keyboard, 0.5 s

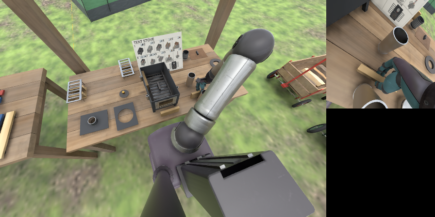R 301 743 517, 11 93 -34, -29 36 89, 16, tips 15 31 125, 24 62 126, 6 62 125, -10 40 66, -21 39 59. Base. Camera 801, 0 90 44, 100 0 0

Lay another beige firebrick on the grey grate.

> r63 x16 thumb 1 11 -6 index -1 -7 -3 middle -1 -6 -3 ring 0 0 -4 little 1 1 -3
